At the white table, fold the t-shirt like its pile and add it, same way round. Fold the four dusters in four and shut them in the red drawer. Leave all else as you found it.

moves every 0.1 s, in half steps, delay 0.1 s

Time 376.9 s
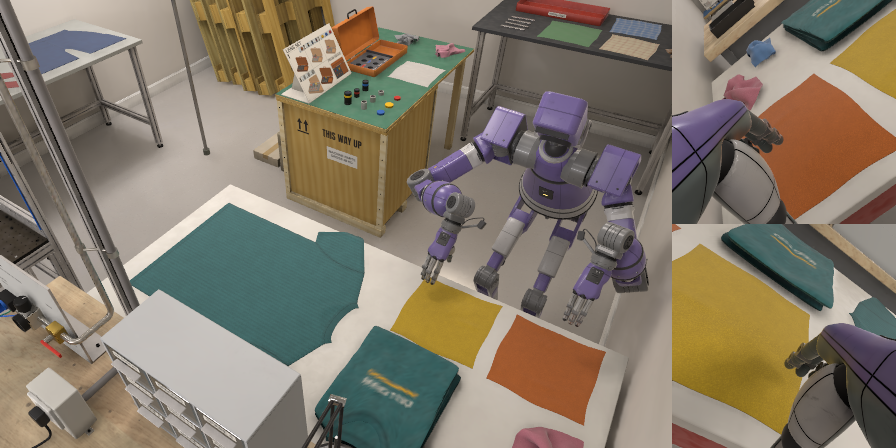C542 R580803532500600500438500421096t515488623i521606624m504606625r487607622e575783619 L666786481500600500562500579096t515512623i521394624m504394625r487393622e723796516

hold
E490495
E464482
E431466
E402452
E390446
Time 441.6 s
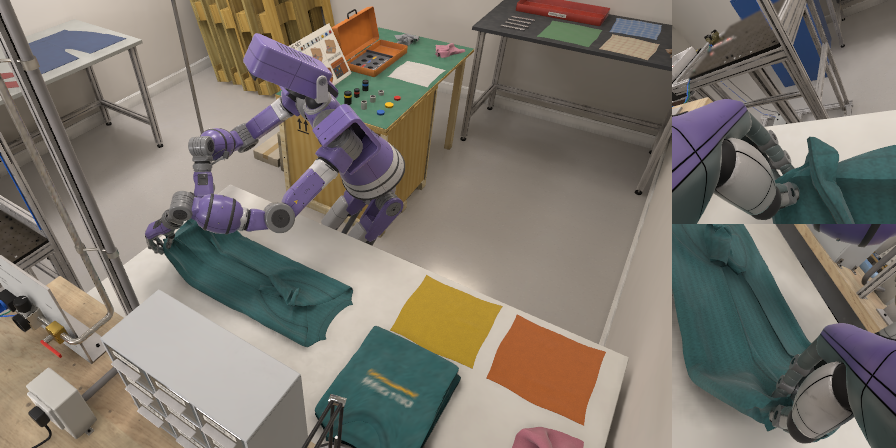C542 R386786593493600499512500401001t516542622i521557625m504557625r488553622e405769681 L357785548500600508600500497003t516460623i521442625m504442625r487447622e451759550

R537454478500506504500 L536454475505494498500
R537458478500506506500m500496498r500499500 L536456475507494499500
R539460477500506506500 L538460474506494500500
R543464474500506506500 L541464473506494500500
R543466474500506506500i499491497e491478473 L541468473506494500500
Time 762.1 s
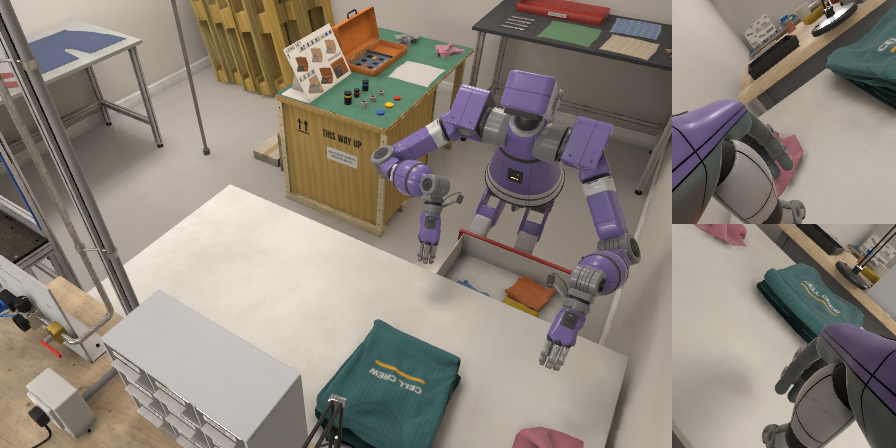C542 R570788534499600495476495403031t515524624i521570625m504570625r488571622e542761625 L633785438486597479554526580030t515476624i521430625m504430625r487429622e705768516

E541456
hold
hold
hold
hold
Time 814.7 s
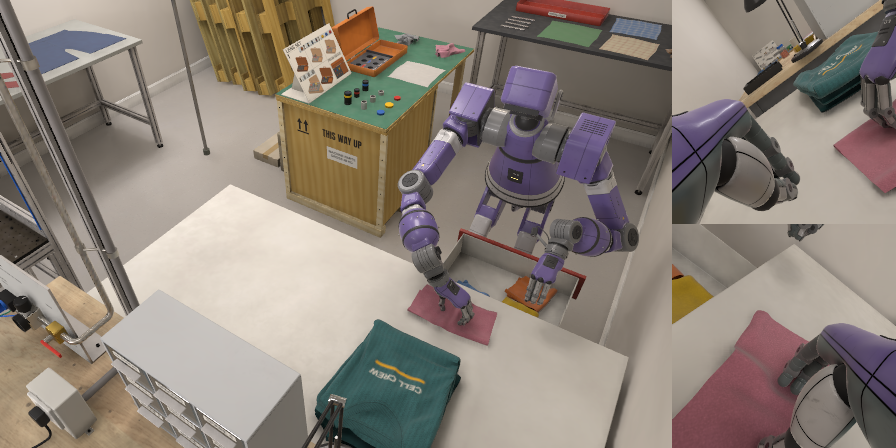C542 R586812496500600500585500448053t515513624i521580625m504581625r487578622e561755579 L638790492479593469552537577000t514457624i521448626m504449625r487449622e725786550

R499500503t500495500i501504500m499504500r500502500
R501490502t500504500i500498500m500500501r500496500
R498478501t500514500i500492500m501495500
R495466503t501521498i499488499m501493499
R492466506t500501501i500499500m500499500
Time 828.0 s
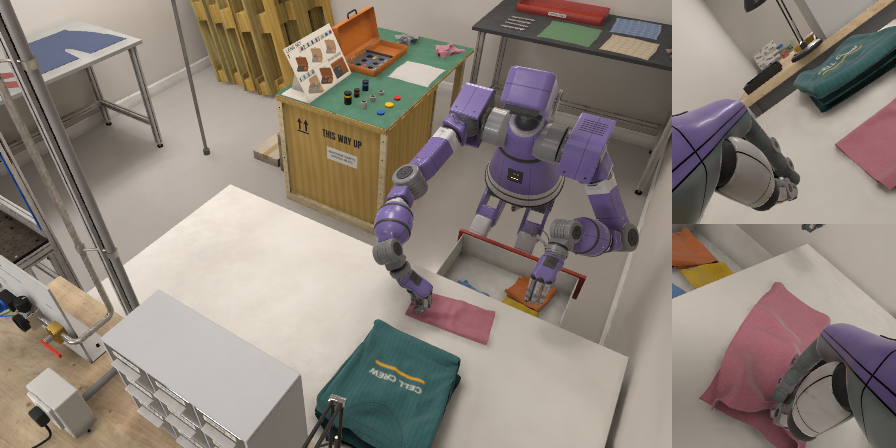C542 R559810505500600500590500456000t516544622i521557625m504555624r487553622e557750580 L638790492479593469552537577000t514457624i521448626m504449625r487449622e725786550

R496498502i500503500m500504501r500505500
R496498502t500489502i501507501m500506501r500507500
R496500502t500495501i500503501m500502501r500504500
R496500502t500494500i500506500m500506500r500507500
R496498502t500496500
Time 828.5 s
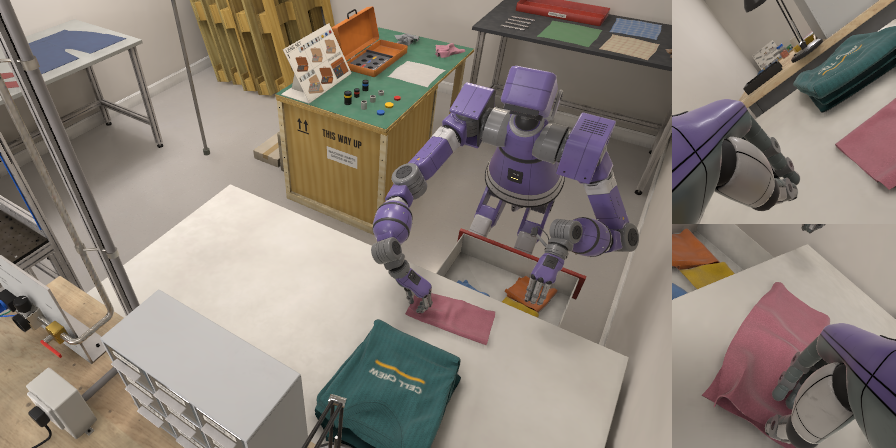C542 R558810505500600500590500456018t515531625i521563626m504563626r487563622e556750581 L638790492479593469552537577000t514457624i521448626m504449625r487449622e725786550

hold
R498498501
R496490502t500497500i500502500m500502500r500502500
R495480503t500498500
R496468500t500494500i500506500m500505500r500505500
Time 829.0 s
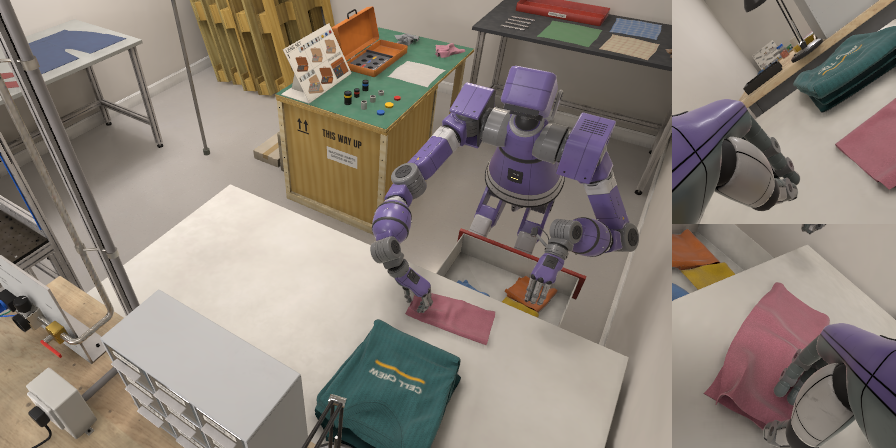C542 R557809505500600500590500456026t515526625i521567625m504568625r487568622e556749581 L638790492479593469552537577000t514457624i521448626m504449625r487449622e725786550

R500460500t500498500i500502500m500502500r500502500
R508458498t500494500i500506500m500506500r500506500
R520462494t500498500i500502500m500502500r500502500
R532464487t500493500i500507500m500507500r500506500
R540470485t500498500i500501500m500501500r500501500e498488496
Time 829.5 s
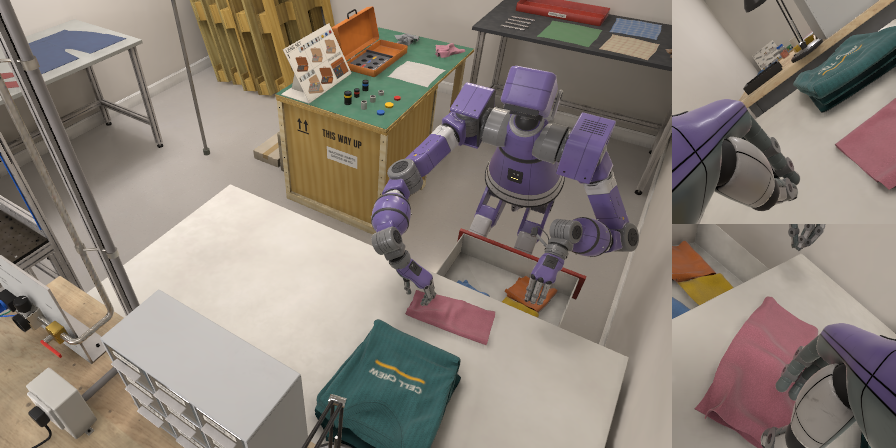C542 R560798505500600500590500456039t515520625i521574625m504574625r487575622e553746583 L638790492479593469552537577000t514457624i521448626m504449625r487449622e725786550

R538480486t500494500i500505500m500506500r500506500
R530488488i500504500
R517494493
Rm500501500
hold
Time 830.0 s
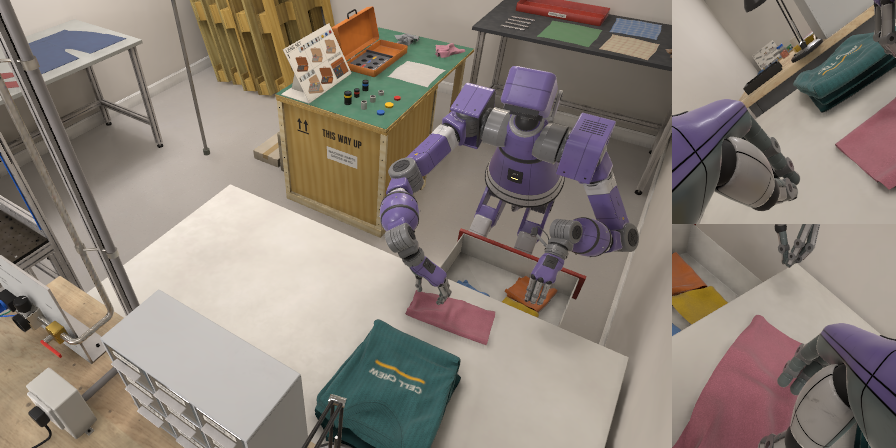C542 R567794502500600500590500456052t514514625i521580625m504581625r487581622e553745581 L638790492479593469552537577000t514457624i521448626m504449625r487449622e725786550

hold
hold
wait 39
R508502498
R520504494t501499500i500501500m500501500r500501500
R529510491
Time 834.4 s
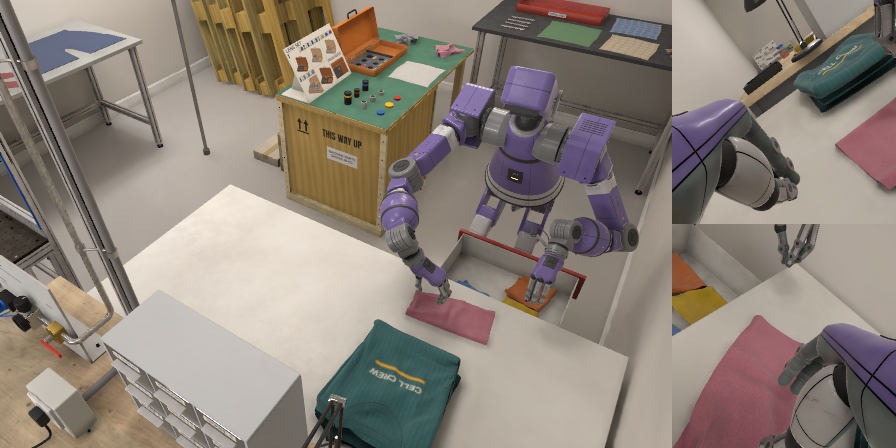C542 R568794502500600500590500456052t515513625i521580625m504581625r487581622e554745581 L638790492479593469552537577000t514457624i521448626m504449625r487449622e725786550

R537516489t500498500i500502500r500501500
R540522490i500501500m500501500r500501500
R539524488t500498500i500502500m500502500r500502500
R536528487i500501500
R534532491i500501500
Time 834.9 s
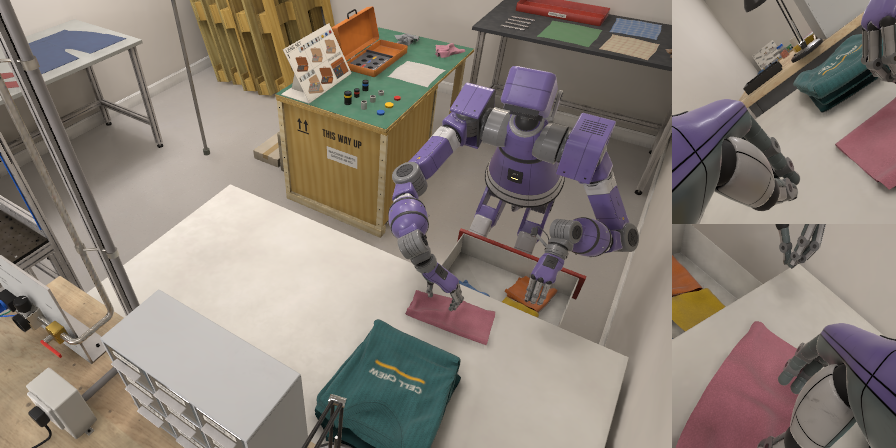C542 R578799498500600500590500456056t515511625i521583625m504583625r487583622e558749578 L638790492479593469552537577000t514457624i521448626m504449625r487449622e725786550

R529534491t500499500
R528536492
R520538494
R512538496
R504530498
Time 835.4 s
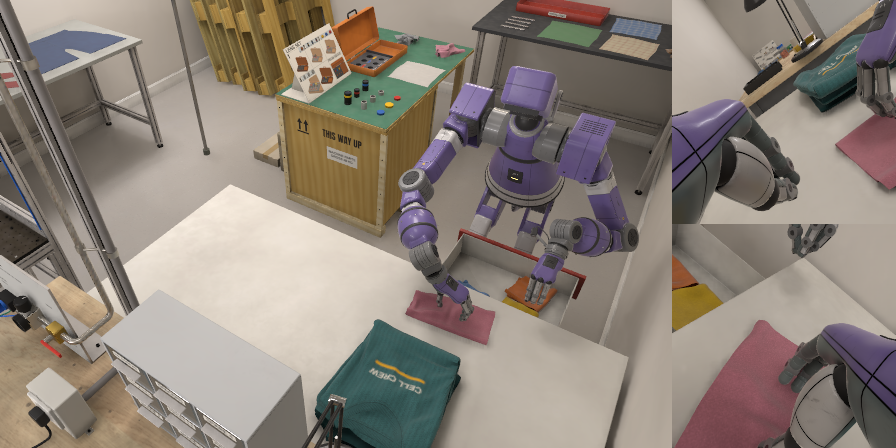C542 R585809496500600501590500456058t515510625i521583625m504583625r487584622e563753576 L638790492479593469552537577000t514457624i521448626m504449625r487449622e725786550

R502522499
R500510500
hold
R498508501
Rm500501500
Ri500501500
Rt500503500i500498500m500499500r500498500
Rt500505500i500497500r500494500
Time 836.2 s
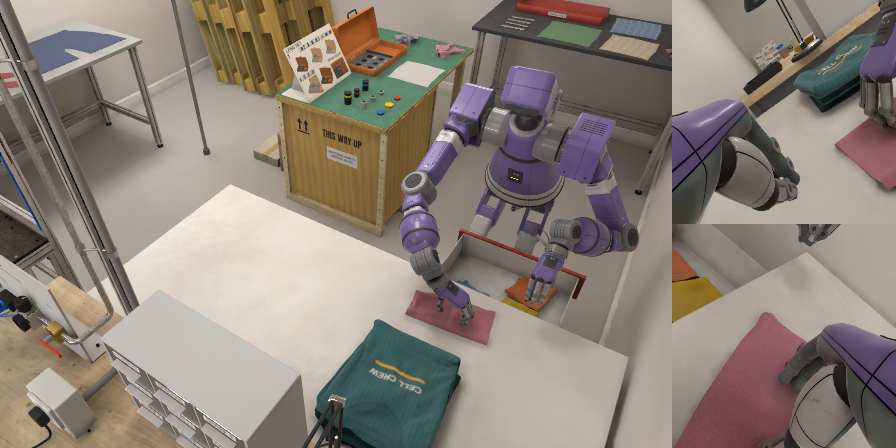C542 R585812496500600500590500456058t515510625i521583625m504583625r487583622e564754576 L639790492479593469552537577000t514457624i521448626m504449625r487449622e725786550

Rt500512499i500493500m500497500
Rt501519498i500490499m500495500r500496500
Rt501518498i500490499m500494500r500497500
Rt501513498i500491499m500493500r500494500
R499506503500502500500t500505500m500494500r500493500
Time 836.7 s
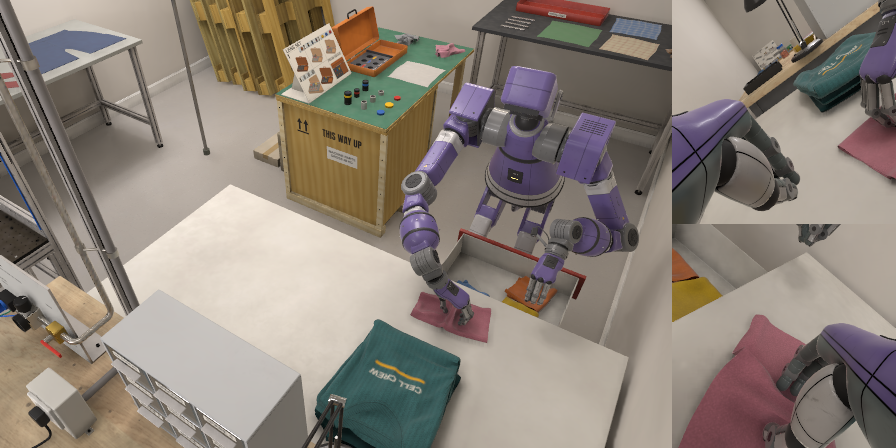C542 R585812496500600500590500456033t516527623i521573625m504577624r487577622e564754576 L639790492479593469552537577000t514457624i521448626m504449625r487449622e725786550

Rt500500501m500495500r500493500
R496506502t499497501r500494500
Rt500496501i500499501m500497501r500495500
Rt500495501i500500501m500499501r500498500
Rt499492501i500503501m500502501r500504500
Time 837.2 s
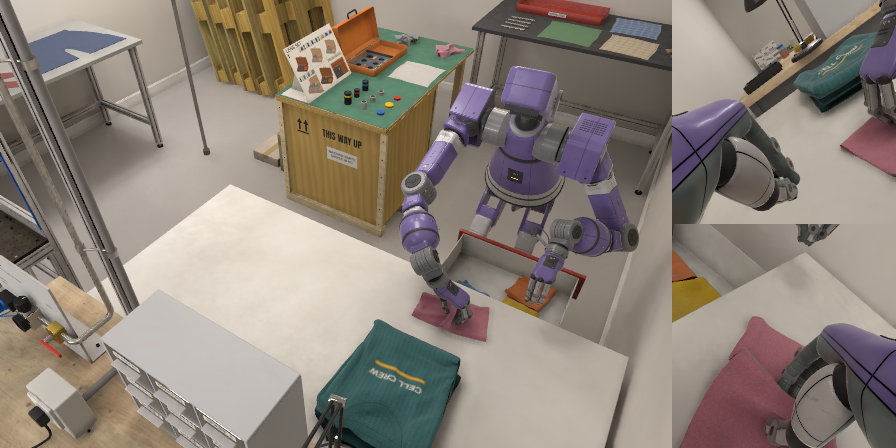C542 R586812496501600499589499455026t516529623i521569625m504571625r487567622e564755576 L639790492479593469552537577000t514457624i521448626m504449625r487449622e725786550

Rt499490501i500506500m500505500r500509500
Rt500491501i500507500r500509500
Rt500491501i500507500m500505500
Rt500491501i500505501
Rt500491501i500504501m500503501
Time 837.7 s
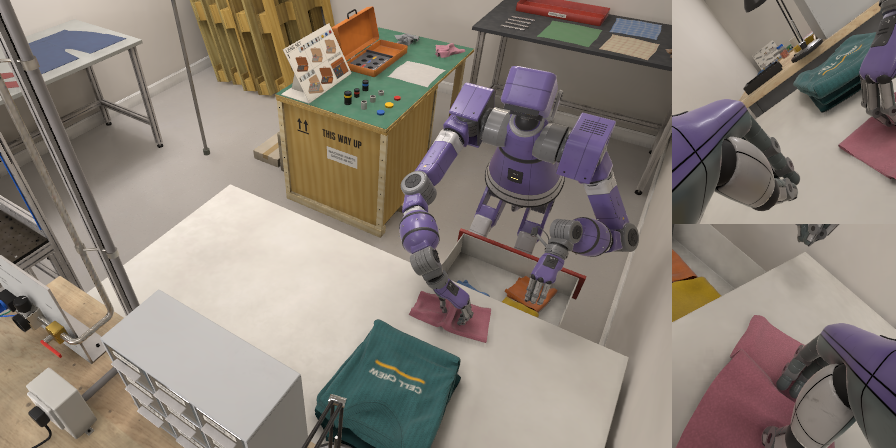C542 R585812496500600500589499455040t515521624i521576625m504576625r487576622e564755576 L639790492479593469552537577000t514457624i521448626m504449625r487449622e725786550

Rt500495501r500499500
Rt500501500i500499500m500501500r500496500
Rt501510499i500495499m500498500r500495500
Rt501516497i500492498m500496499
Rt501519496i500490498m500495499
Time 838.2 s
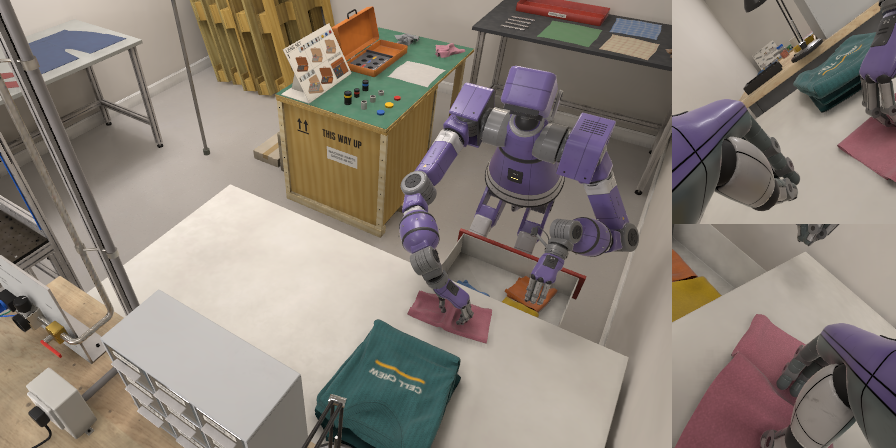C542 R585812496500600500589500455040t515521624i521575625m504577625r487572622e564754576 L638790492479593469552537577000t514457624i521448626m504449625r487449622e725786550

Rt501514497i500492499m500495499r500498500
Rt501508498i500494500m500496500r500497500
Rt500503500m500497500r500497500
Rt500503500i500496500m500496501r500496500
Rt500502500m500497500
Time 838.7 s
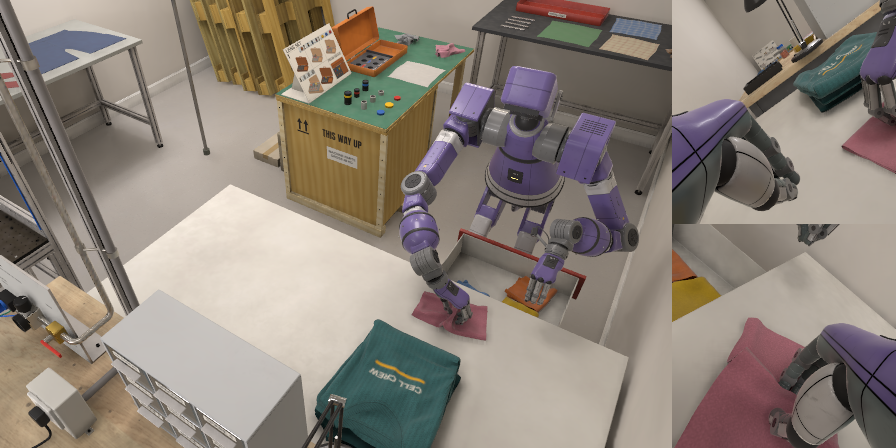C542 R585812496501600499589499455015t516538621i521566624m504570624r487568622e564755576 L638790492479593469552537577000t514457624i521448626m504449625r487449622e725786550

Rt500505499i500495499m500496500r500497500
Ri500495499m500497500r500497500
Rt500505499i500495499m500497500
Rt500506499i500495499m500497500r500497500
Ri500496500m500497500
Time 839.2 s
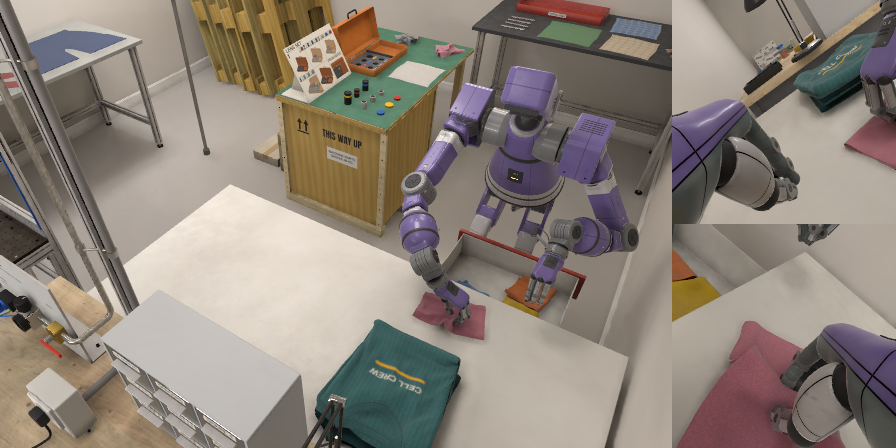C542 R585813496501600499589499455005t516543621i521560623m504565624r487563622e564755576 L638790492479593469552537577000t514457624i521448626m504449625r487449622e725786550

Rt500504499i500496500m500497500r500497500
Rt500505498i500495499m500497500
Ri499495499m500497500r500497500
Ri499495499
Rt501505499m500498500
Rt501506498i500494498r500499500
Rt501507498m500497499r500498500
hold
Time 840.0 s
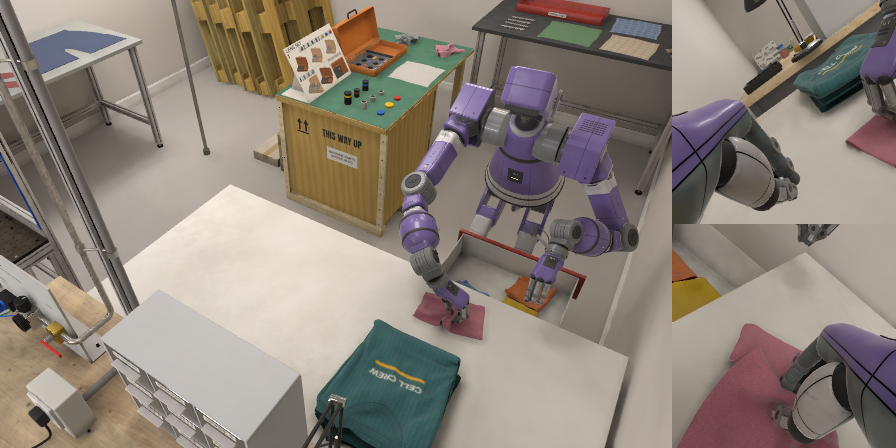C542 R585812496501600499589499455001t516544621i521559624m504560624r487558622e564755576 L638790492479593469552537577000t514457624i521448626m504449625r487449622e725786550

hold
Ri500493498
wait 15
R499498503
R499488503e492488502
R498474501
R497462499t501508498r500499500
R500456500t501508497m500498500
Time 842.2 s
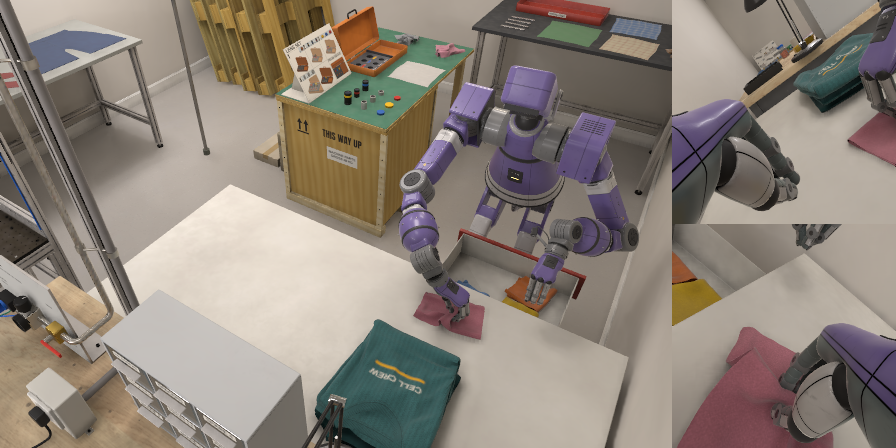C542 R585809496500600500589500455001t516544621i521559624m504560624r487557622e562752577 L638790492479593469552537577000t514457624i521448626m504449625r487449622e725786550

R501452502m500497500
R501450502i499492498r500499500
R502450504
R502450504t501508497i499491497
R503452505t501509497m501497499r500499499
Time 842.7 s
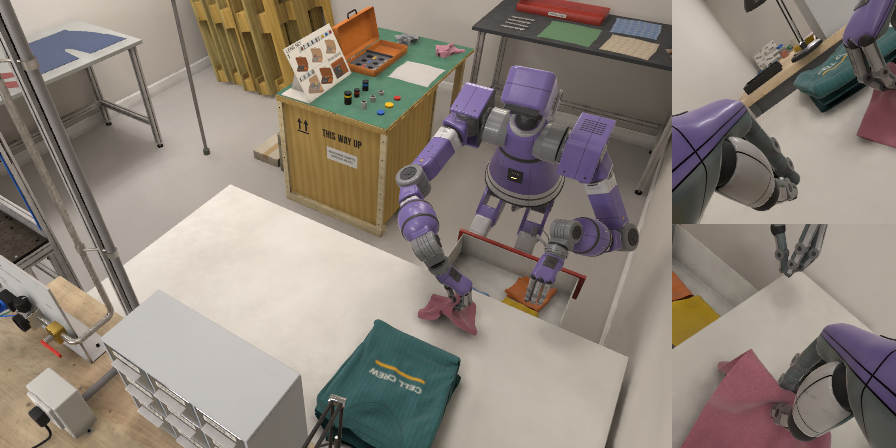C542 R585797497500600500589500455000t516544622i521559625m504559624r487556622e559748578 L638790492479593469552537577000t514457624i521448626m504449625r487449622e725786550

R501452506
R502454508r500499500e486476503
R504456507i500491497m500497499e486476503
R504458507r500499500
R503468505i500490497
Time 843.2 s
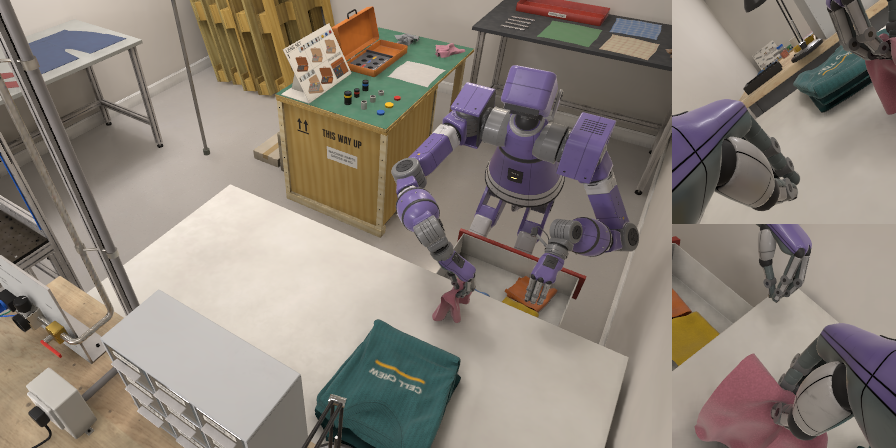C542 R586784498500600500589500455000t516544622i521559625m505558624r487555622e555742579 L638790492479593469552537577000t514457624i521448626m504449625r487449622e725786550

R502478504t501509496
R501490502t501510496
Rm500497499r500499500
hold
hold
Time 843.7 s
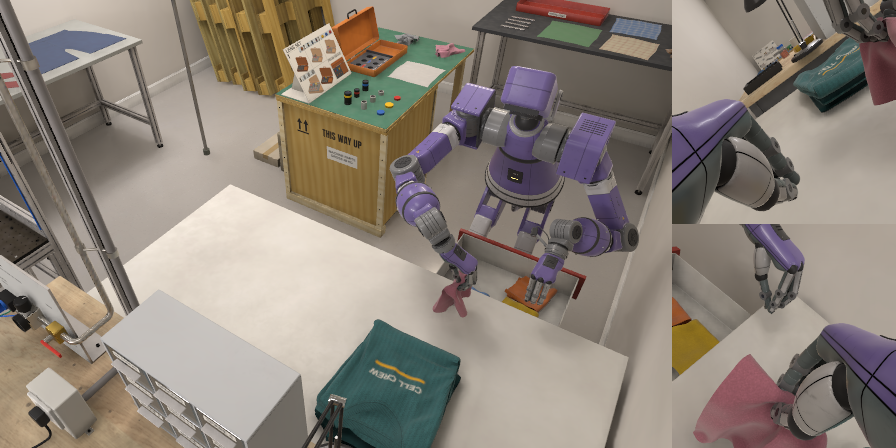C542 R586779499500600500589500455000t516544622i521559625m504558625r487554622e554740579 L638790492479593469552537577000t514457624i521448626m504449625r487449622e725786550

hold
hold
hold
hold
hold
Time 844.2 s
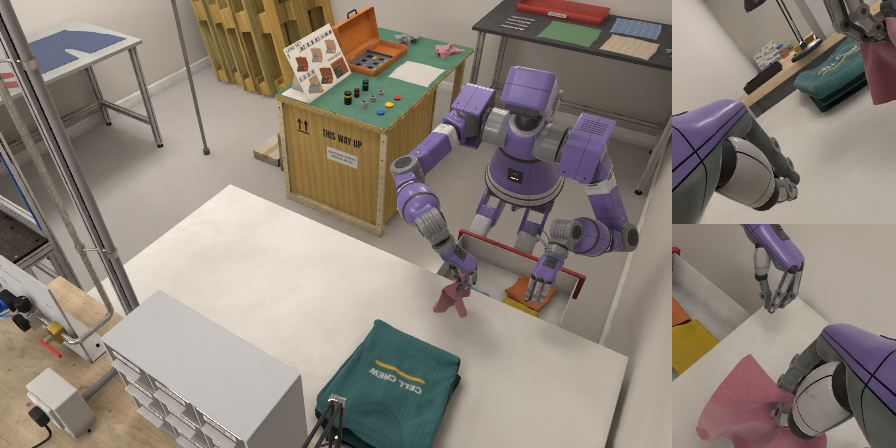C542 R586779499500600500589500455000t516544622i521559625m504558625r487554622e554740579 L638790492479593469552537577000t514457624i521448626m504449625r487449622e725786550

hold
hold
hold
hold
hold
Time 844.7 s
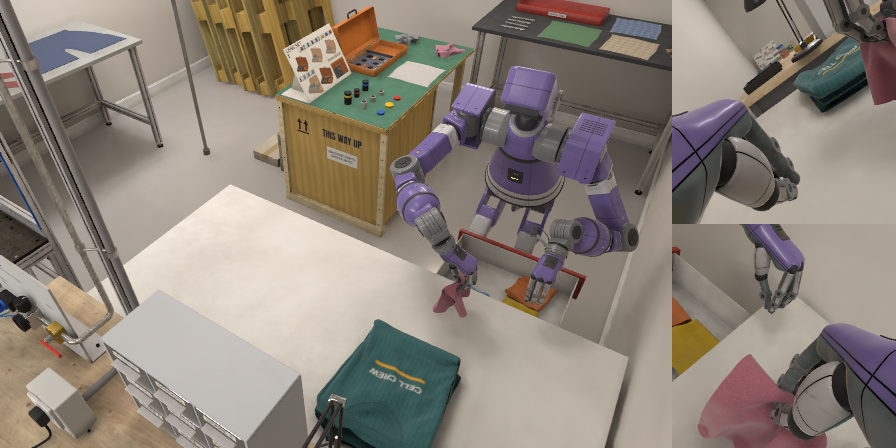C542 R586779499500600500589500455000t516544622i521559625m504558625r487554622e554741579 L638790492479593469552537577000t514457624i521448626m504449625r487449622e725786550

hold
hold
hold
hold
hold
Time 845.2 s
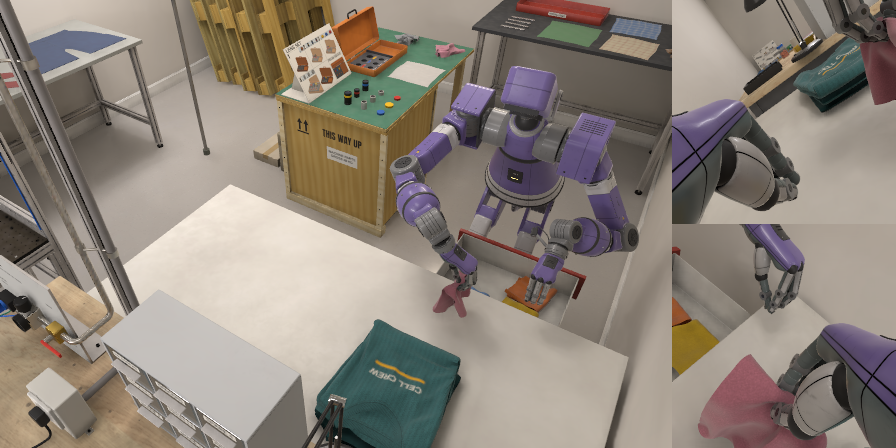C542 R586779499500600500589500455000t516544622i521559625m504558625r487554622e554741579 L638790492479593469552537577000t514457624i521448626m504449625r487449622e725786550

hold
hold
hold
hold
hold
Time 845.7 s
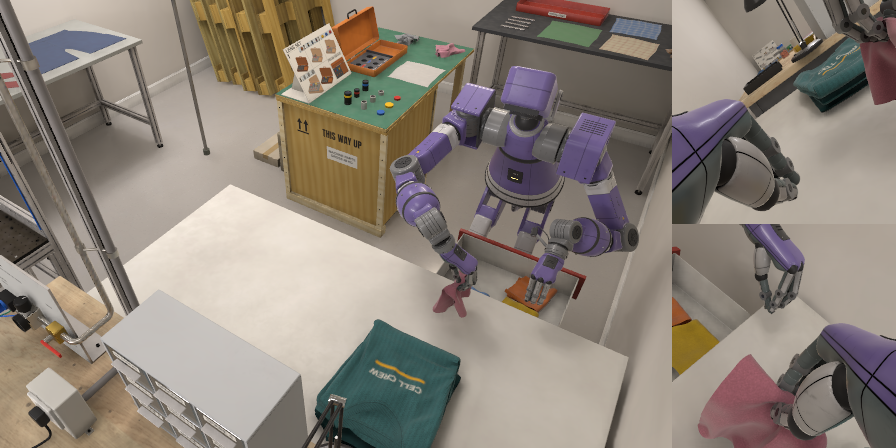C542 R586779499500600500589500455000t516544622i521559625m504558625r487554622e554741579 L638790492479593469552537577000t514457624i521448626m504449625r487449622e725786550

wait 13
R505498513
R512498527501500502500
R520496542503500505500
R527496554504502507500
R529496564504502507500
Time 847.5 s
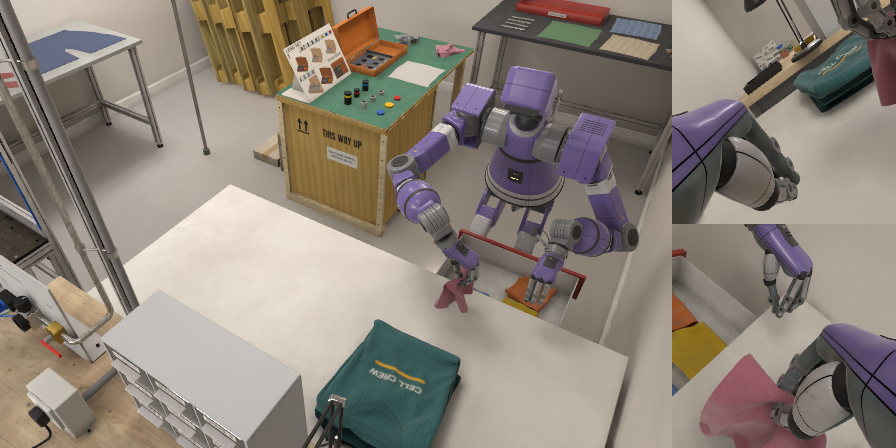C542 R590778506498600501589503455000t516544622i521559625m504558625r487554622e549742585 L638790492479593469552537577000t514457624i521448626m504449625r487449622e725786550

R531496567505502504500e472498537
R532498569505502504500
R531498567506502506500
R532500569504502507500
R532500569504502507500
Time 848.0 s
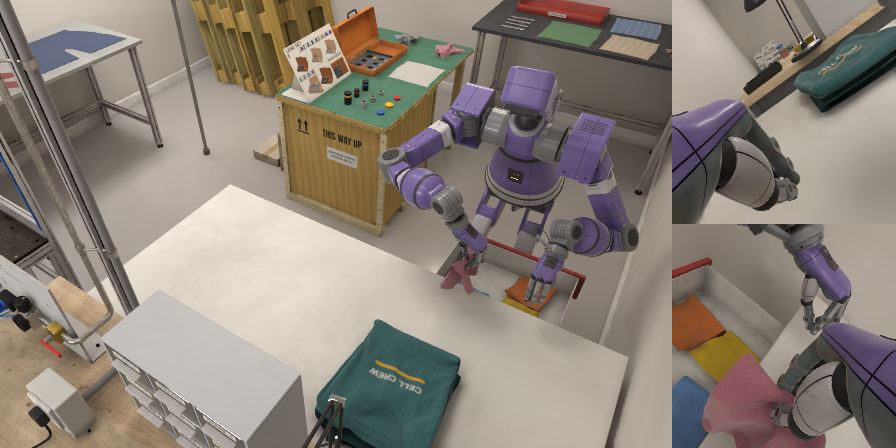C542 R598777524491600504588510453000t516544622i521559625m504558625r487554622e543742594 L638790492479593469552537577000t514457624i521448626m504449625r487449622e725786550

R531502570506504508500
R531504570507504510500
R532510572508502511500e492492511
R532516573508502511500
R532524573508502511500
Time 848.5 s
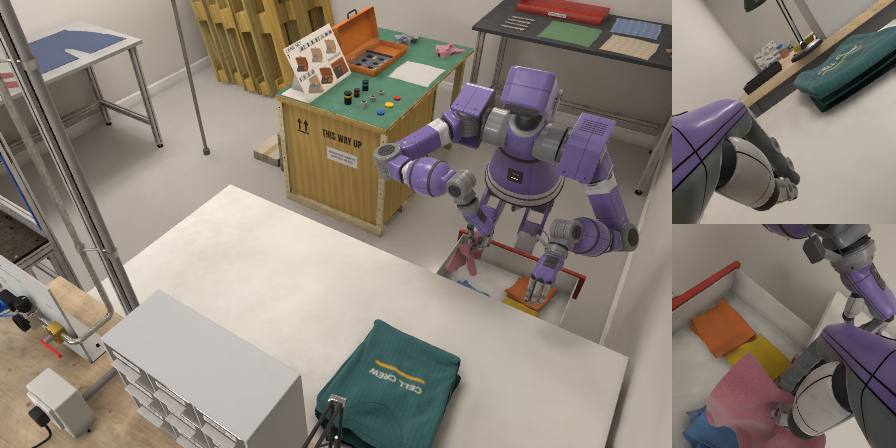C542 R606779544482598510585520451000t516544622i521559625m504558625r487554622e541741599 L638790492479593469552537577000t514457624i521448626m504449625r487449622e725786550

R532530572508504511500
R529534566508504511500
R528538560508502511500
R524540553508502511500
R522542545508502511500
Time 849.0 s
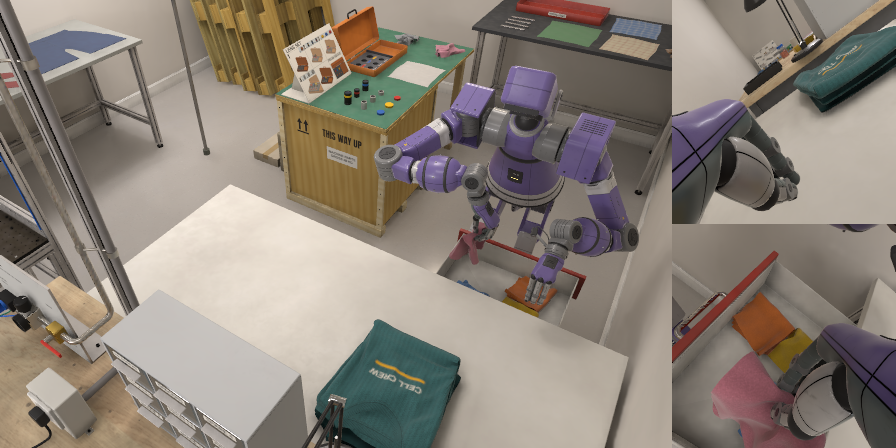C542 R614788562472594517580533451000t516544622i521559625m504558625r487554622e543746598 L638790492479593469552537577000t514457624i521448626m504449625r487449622e725786550

R519550535507504512500
R515560528506504511500
R511564526506502508500
R510564519506502508500e515530499
R507554512504502507500
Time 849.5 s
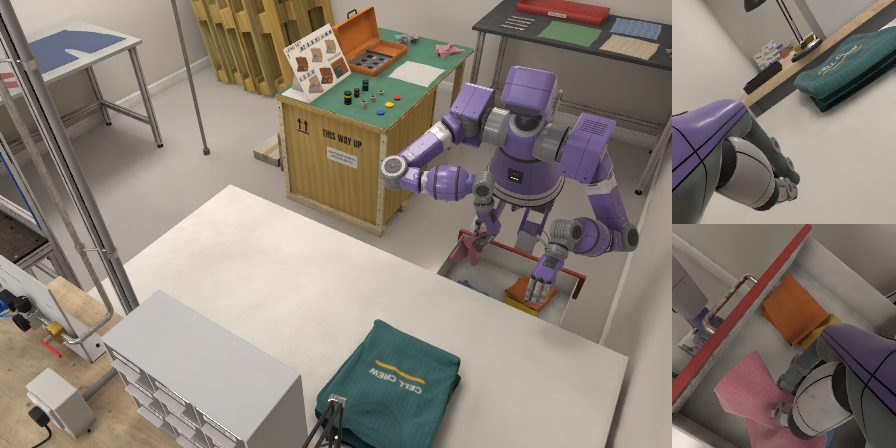C542 R618803571464590524575544451000t516544622i521558625m504557625r487554622e548755596 L638790492479593469552537577000t514457624i521448626m504449625r487449622e725786550

R505540504502502504500
R504528503
R504520498
R505524497
R509532495
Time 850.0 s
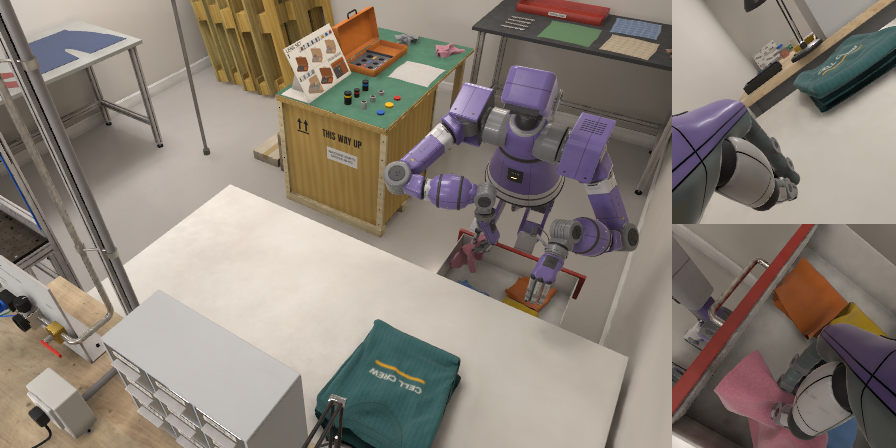C542 R619812572462589526573546451000t516544622i521558625m504557625r487554622e550759596 L638790492479593469552537577000t514457624i521448626m504449625r487449622e725786550

R511534492
R513536491
R517534489501500502500
R520532487
R522530486
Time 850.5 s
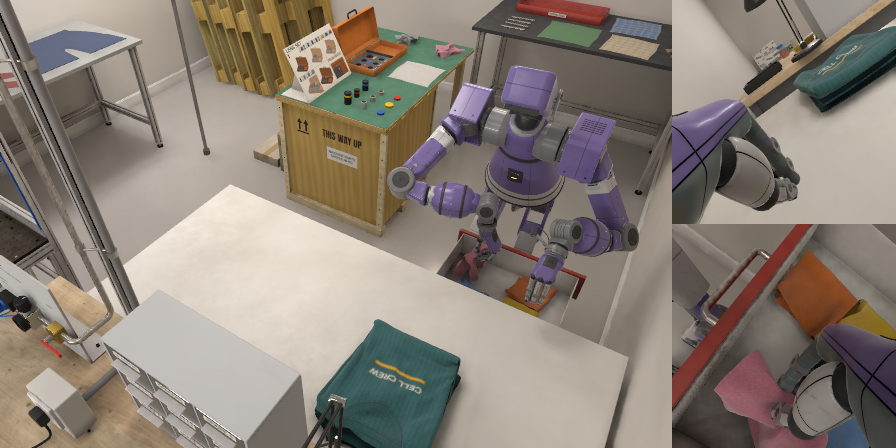C542 R623822569461588527573547451000t516544622i521558625m504557625r487554622e555764594 L638790492479593469552537577000t514457624i521448626m504449625r487449622e725786550

R522530486499500503500
R526530484
R527528483501500502500
R526526481501500502500
R526526481
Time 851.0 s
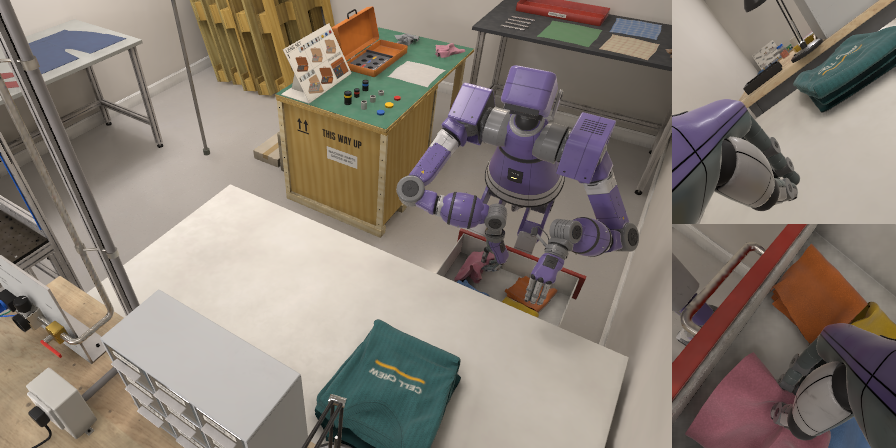C542 R629829565460587527572549451000t516544622i521558625m504557625r487554622e561768590 L638790492479593469552537577000t514457624i521448626m504449625r487449622e725786550

R528526480500500500500e530510479
R529526482
R527524483500500500500
R527524483
R526522481
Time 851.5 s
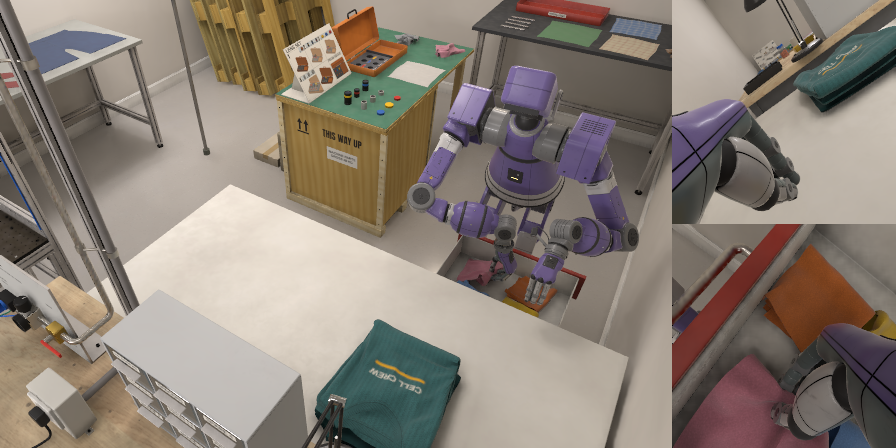C542 R637837560459587528572550452000t516544622i521558625m504557625r487554622e571772585 L638790492479593469552537577000t514457624i521448626m504449625r487449622e725786550

R525518482
R522514486
R516510492
R507504496
hold
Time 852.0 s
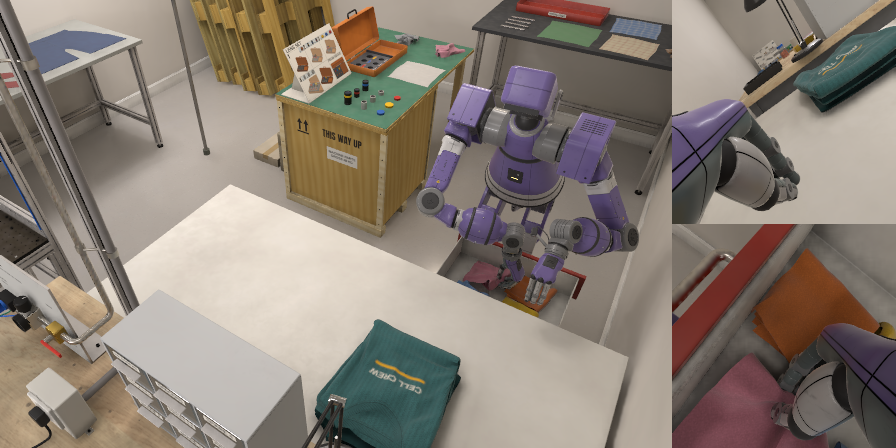C542 R642841556459587528572550451000t516544622i521558625m504557625r487554622e577774583 L638790492479593469552537577000t514457624i521448626m504449625r487449622e725786550

hold
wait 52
R501500497t501509497i499491497
R504498495t500507497i499492497m500498499
Rt500503499i499494498m500499500r500501500
R505498497t500495501i500498499m500501500r500504500
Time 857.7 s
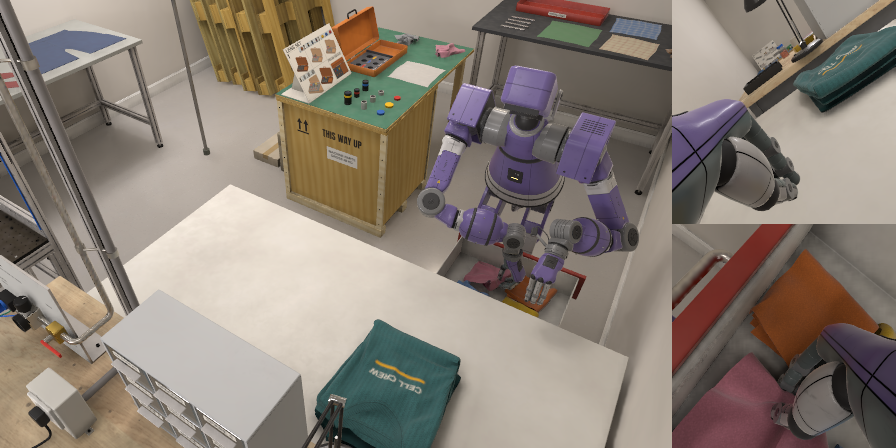C542 R643840556459587528572550451000t516544622i521558625m504557625r487554622e577774582 L638790492479593469552537577000t514457624i521448626m504449625r487449622e725786550

R505496497t499488502i500503500m500505501r500508500
R505496497t499490502i500503501m500503501r500506500
R505498497t499489501i500507500m500506500r500507500
R504498495t500496500i500502500m500502500r500503500
R504496495t500494500i500506500m500506500r500506500
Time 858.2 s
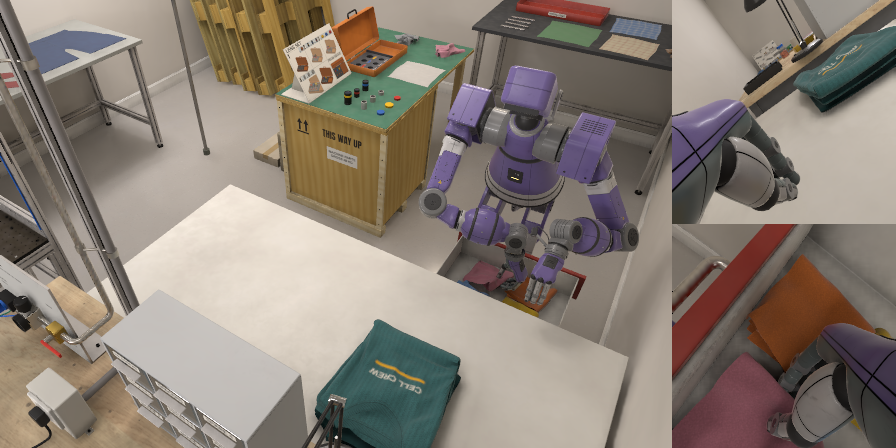C542 R644840555459587528572550451014t515532624i521561626m504562625r487562622e578774582 L638790492479593469552537577000t514457624i521448626m504449625r487449622e725786550

R505496497t500498500i500502500m500502500r500502500
R505498497t500494500i500506500m500506500r500506500
R505498497
hold
R502498499i500502500r500502500
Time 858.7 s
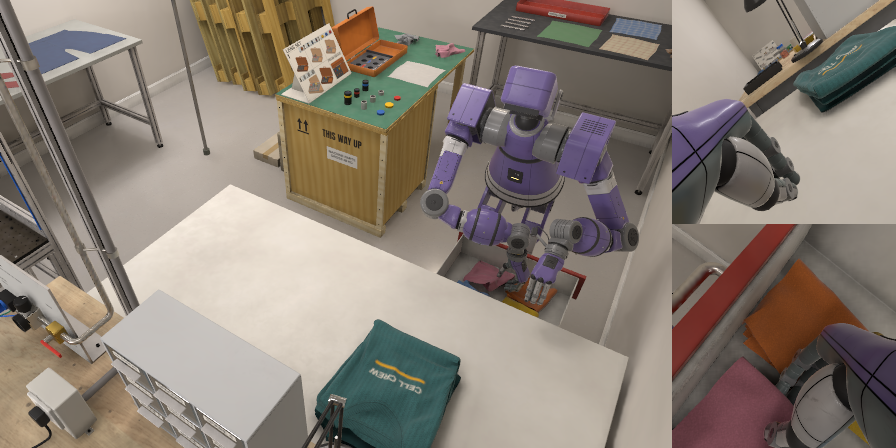C542 R645839554459587528572550451029t515525624i521568625m504569625r487569622e579774581 L638790492479593469552537577000t514457624i521448626m504449625r487449622e725786550

R506490494t500499500m500501500
R513478491t500497500i500502500m500502500r500502500
R513462491i500502500m500502500
R510448493t501497500i500503500m500503500r500502500
R499434494r500502500e490470478
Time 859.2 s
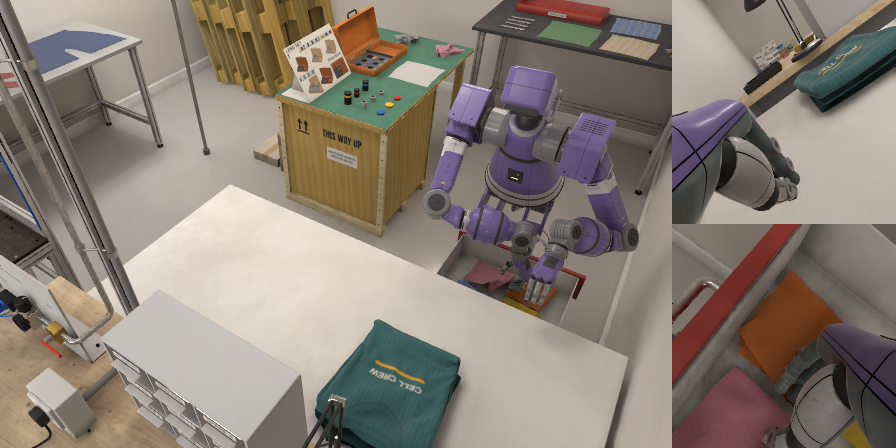C542 R647834553459587528572550451035t514522624i521571625m504572625r487572622e581772578 L638790492479593469552537577000t514457624i521448626m504449625r487449622e725786550

R489424497t500497500i500502500m500503500r500503500
R482426496i500502500
R478434496499502498500t500497500i500502500m500502500r500503500
R469440494494504494500i500502500m500502500
R459444490493508490500t500498500i500503500m500502500r500502500
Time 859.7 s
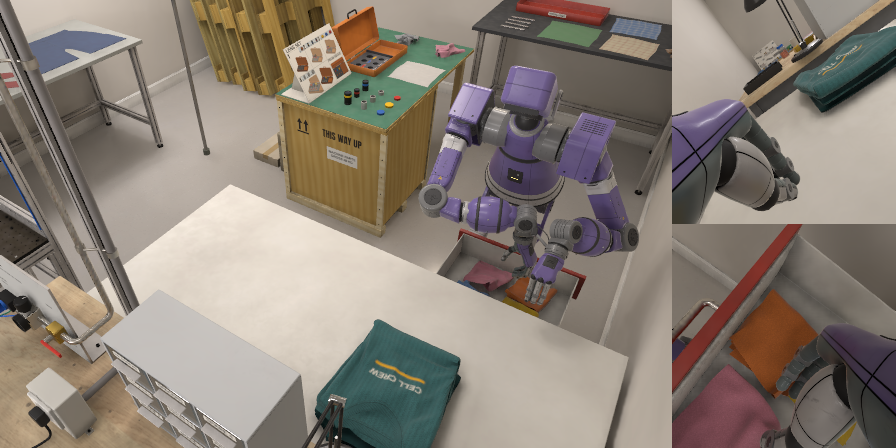C542 R645816551460587527572548451042t515518624i521575625m504575625r487576622e576765575 L638790492479593469552537577000t514457624i521448626m504449625r487449622e725786550

R446448488492508489500t500498500i500502500m500502500
R438452486492508489500t500497500i500502500m500502500r500502500
R430454483492508489500t500498500
R426458481492508489500t500498500i500502500m500502500r500503500
R425464483492508489500i500502500
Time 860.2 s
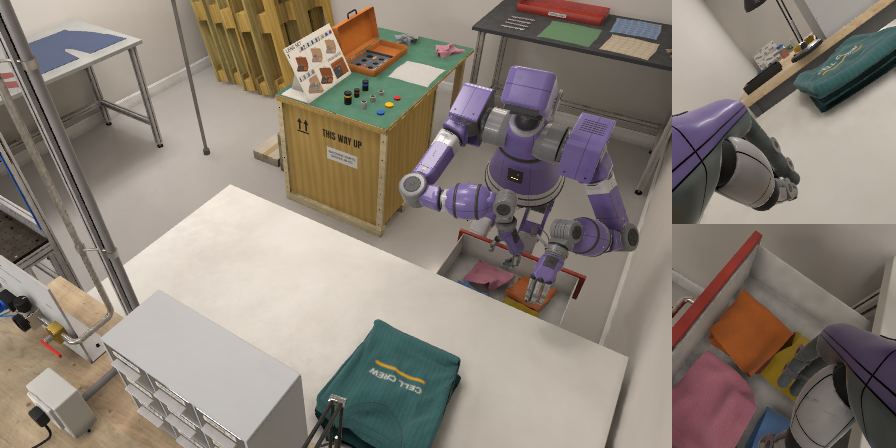C542 R628801547472594521573535441048t515515624i521578625m504578625r487579622e556758586 L638790492479593469552537577000t514457624i521448626m504449625r487449622e725786550

R426470485492508489500t500498500i500502500m500502500
R427478487492510489500
R430484488491514491500t500498500i500502500m500502500r500501500
R428484489489518492500m500501500
R432486491489518492500m500501500r500502500
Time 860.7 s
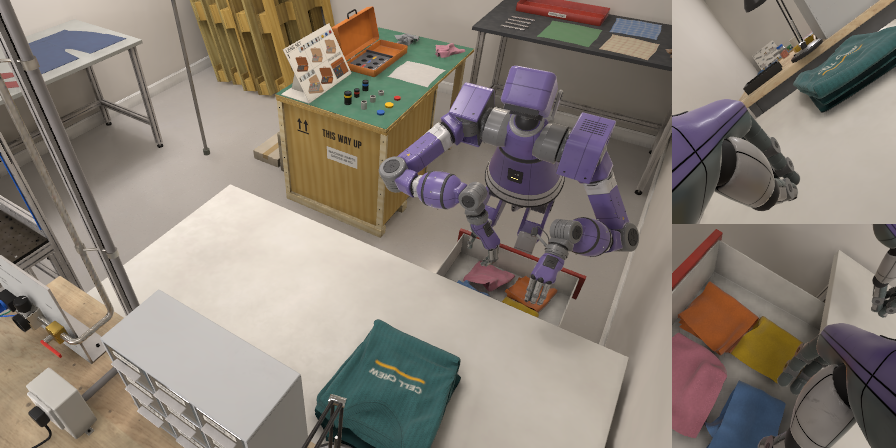C542 R611794544483597516570523432053t515513624i521580625m504581625r487581622e546754599 L638790492479593469552537577000t514457624i521448626m504449625r487449622e725786550

R430488492489518492500t500499500m500501500e468482563
R428488493490518494500t500498500i500501500
R427488491488518495500m500501500
R424490493487520493500i500502500m500501500r500501500
R425492495489520492500m500501500
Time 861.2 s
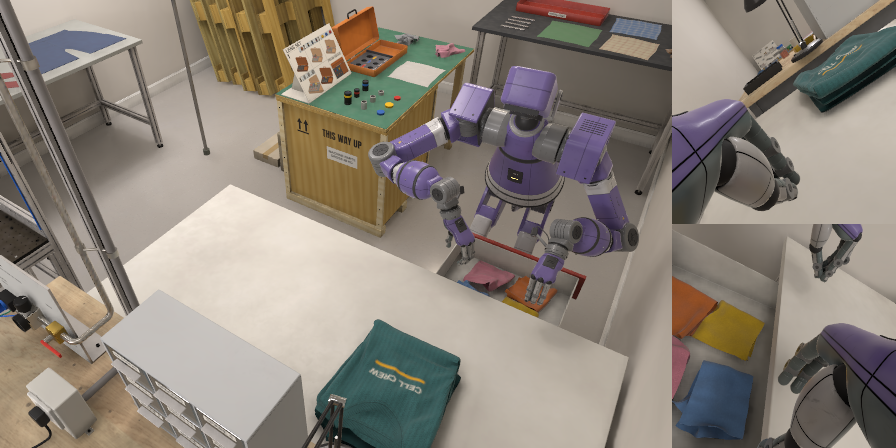C542 R590790541492599506557510418056t515511624i521582625m504582625r487583622e537750619 L638790492479593469552537577000t514457624i521448626m504449625r487449622e725786550

R423492496489518492500t500499500m500502500r500502500
R426492497489518492500
R421494497487518493500t500498500i500501500
R419494498487518493500
R419496498489520492500i500502500m500501500r500501500
